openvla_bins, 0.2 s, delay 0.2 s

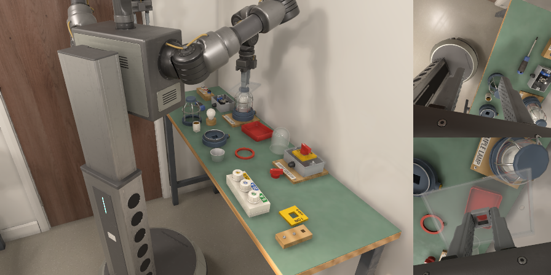R 176 -246 1426, 2 87 50, 53 -44 73, 23. L -312 -533 1511, 2 87 50, 89 -25 39, 48. Base. Camera 1585, -2 -87 -50

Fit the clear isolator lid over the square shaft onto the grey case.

128 128 128 128 128 128 41 128 127 128 128 128 128 110 128 128 143
